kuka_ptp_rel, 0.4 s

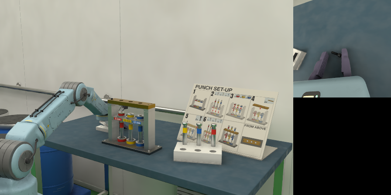R joints -17 64 0 60 -92 17 -87, 862 204 14, 83 1 -55, 0 -100 -1, 37. Torso joints 376. Base. Camera -463 -901 497, 80 58 -18, 59 -81 0

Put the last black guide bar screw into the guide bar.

PTP_REL {A1 -0.06, A2 -0.03, A3 -0.28, A4 0.14, A5 -0.57, A6 -0.41, A7 0.70}
GRIP(0.0)
